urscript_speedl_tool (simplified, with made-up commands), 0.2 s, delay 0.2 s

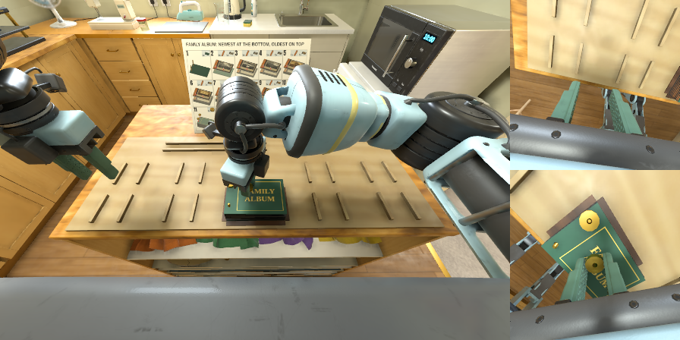R -16 349 222, 2 100 0, 37 -1 93, 24. L -306 262 199, 0 100 1, 100 0 2, 42. Base. Head 0 52. Camera 437, 0 79 62, 100 0 0

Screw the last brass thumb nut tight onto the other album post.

right: speedl(in_tool([0.073, -0.057, 0.001, -0.01, -0.02, -0.32]), a=5)
right: rq_move(220)
left: speedl(in_tool([0.000, 0.000, 0.000, 0.00, 0.00, 0.00]), a=5)
left: rq_move(157)
set_base([0.000, 0.000, 0.00])
set_head([0.00, 0.00])
